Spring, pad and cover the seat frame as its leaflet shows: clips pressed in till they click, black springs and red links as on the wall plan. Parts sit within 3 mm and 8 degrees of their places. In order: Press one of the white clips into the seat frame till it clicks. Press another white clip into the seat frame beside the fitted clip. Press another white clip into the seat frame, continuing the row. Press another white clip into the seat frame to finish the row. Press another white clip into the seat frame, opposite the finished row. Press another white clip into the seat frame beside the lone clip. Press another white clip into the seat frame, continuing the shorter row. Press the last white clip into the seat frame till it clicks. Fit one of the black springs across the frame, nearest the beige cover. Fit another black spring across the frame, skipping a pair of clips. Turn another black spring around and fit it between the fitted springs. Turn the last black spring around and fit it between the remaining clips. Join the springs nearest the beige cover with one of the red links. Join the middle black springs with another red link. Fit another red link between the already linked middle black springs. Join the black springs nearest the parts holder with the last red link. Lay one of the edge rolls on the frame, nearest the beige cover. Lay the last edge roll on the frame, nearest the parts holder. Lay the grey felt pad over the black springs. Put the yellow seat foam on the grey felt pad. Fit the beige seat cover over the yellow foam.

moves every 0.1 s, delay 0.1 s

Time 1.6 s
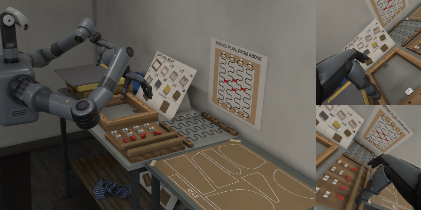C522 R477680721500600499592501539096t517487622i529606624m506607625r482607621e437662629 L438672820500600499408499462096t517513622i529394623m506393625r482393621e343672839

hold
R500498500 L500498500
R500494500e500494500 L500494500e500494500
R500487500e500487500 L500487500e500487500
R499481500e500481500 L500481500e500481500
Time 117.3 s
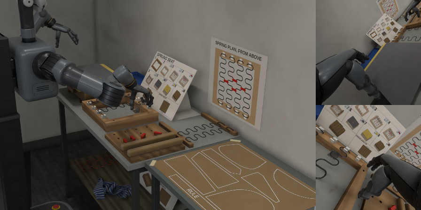C522 R485717782500600502586498551080t516499624i528595625m506594625r487540566e454659675 L366670907518598502402518492096t517513622i529394623m506393625r482393621e294684854

R547501469
R548502473
R550503477
R552504480
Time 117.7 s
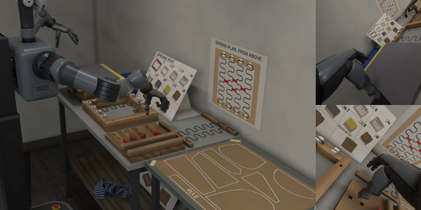C522 R502717770501600502586498551080t516499624i528595625m506594625r487540567e452654671 L366670907517598502402518492096t517513622i529394623m506393625r482393621e294684854

R552505484500500499500
R552506488e509504515
R553507491e511504520
R553507494e513508526
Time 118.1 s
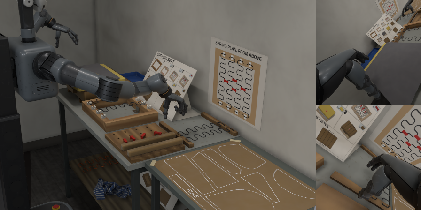C522 R525720763501600502586498551080t516499624i528595625m506594625r487540567e455655675 L366670907517598502402518492096t517513622i529394623m506393625r482393621e294684854

R550507495
R545507496
R538505496
R530504497
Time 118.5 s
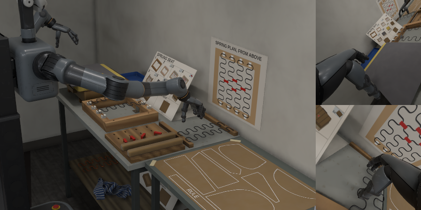C522 R547723761502600502586498551080t516499624i528595625m506594625r487540567e460658687 L366670907517598502402517492096t517513622i529394623m506393625r482393621e294684854

R521503499
R511502500500500500500
hold
hold
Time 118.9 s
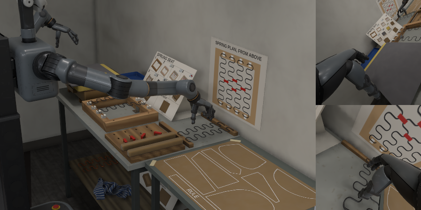C522 R557724760501600502586498551080t516499624i528595625m506594625r487540567e462660696 L366670907517598502402517492096t517513622i529394623m506393625r482393621e294684854

hold
R501507499
R502515500
R501519500
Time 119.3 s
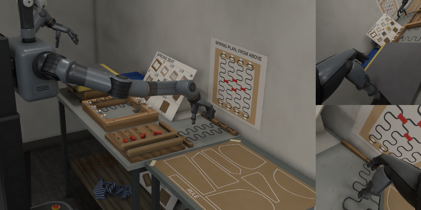C522 R557725760502600502586497551080t516499624i528595625m506594625r487540567e462661697 L366670907517598502402518492096t517513622i529394623m506393625r482393621e294684854

R500518500500500499500
R500515499
R500511500
R500506500
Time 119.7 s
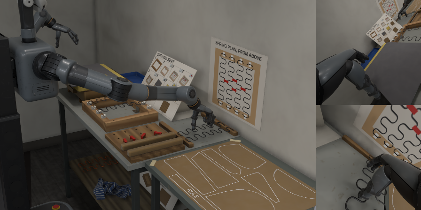C522 R558733760502600502586497551080t516499624i528595625m506594625r487540567e462664699 L366670907517598502402517492096t517513622i529394623m506393625r482393621e294684854

hold
hold
hold
Rt501502500i500497500m500498500
Rt501504500i499495500m500496500
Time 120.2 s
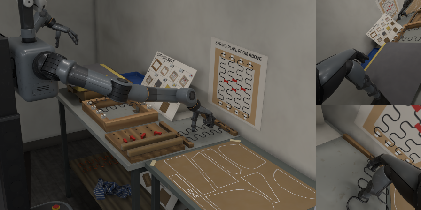C522 R558734760502600502586497550079t516499624i528595625m506594625r487540567e462665700 L366670907517598502402518492096t517513622i529394623m506393625r482393621e294684854

Rt500504500i499495500m500496500
Rt500504500m500496500
Rm500499499r500500499
Rt500507501i500497501m500498500r500500498
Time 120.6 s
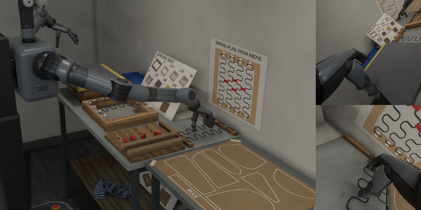C522 R558734760502600502586497550073t517501624i528591625m506591625r487540567e462665700 L366670907517598502402517492096t517513622i529394623m506393625r482393621e294684854

Rt500511501i500495501m500496500r500500497
Rr500500497
Ri500494500m500495499r500500497
Rt501509500r500500497
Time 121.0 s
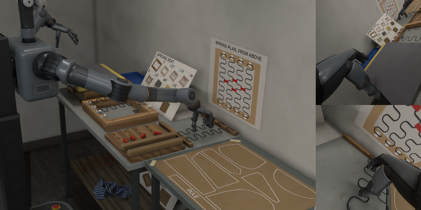C522 R558734760502600502586497550071t516503624i528591625m506591625r487540564e462665700 L366670907517598502402518492096t517513622i529394623m506393625r482393621e294684854

Rr500500497
R500498500t501510500r500500497
R500489500
R499479500m500496500r500501497
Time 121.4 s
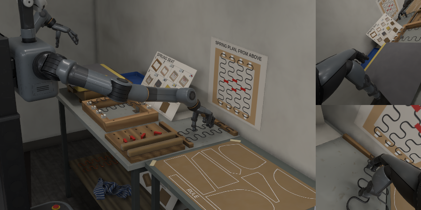C522 R558734760502600502586497550071t517503624i528590625m506590624r487540560e462665700 L366670907517598502402517492096t517513622i529394623m506393625r482393621e294684854

R496466498500498500500
R490459496501493500500e499478476
R475466492501483500500r500501499e495474465
R459480488500474501500e488478458
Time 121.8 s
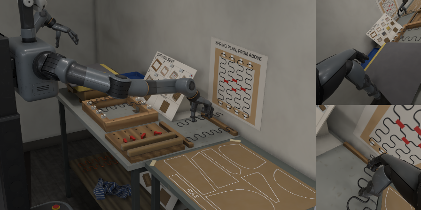C522 R555719759503600503582496557071t517503624i528590625m506590624r487541557e462659693 L366670907517598502402517492096t517513622i529394623m506393625r482393621e294684854

R452492485500469501500
R451497486500468501500
R452500491500468502500
R453500495500467502500
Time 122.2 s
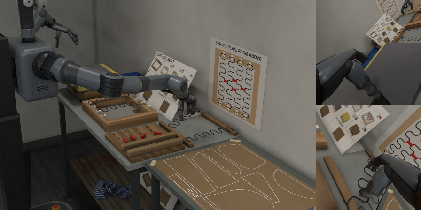C522 R534716753502600503550496587071t517503624i528590625m506590624r487542557e456651676 L366670907517598502402518492096t517513622i529394623m506393625r482393621e294684854

R455500500500467502500
R457500504500467501500
R459500509501467501500
R461500513500468502500
